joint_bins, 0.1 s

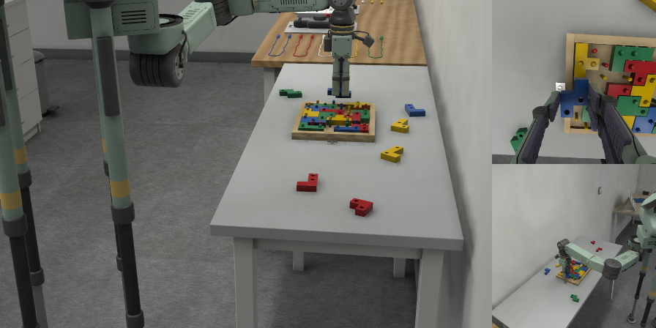R joints -62 101 84 97 79 95 -15, 733 117 72, 0 0 -100, -35 -94 0, 42. Torso joints 571. Base. Camera 44 -1704 662, 21 90 -39, 97 -23 -2

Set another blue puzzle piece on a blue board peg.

130 128 128 129 128 128 128 76 128 128 128 128
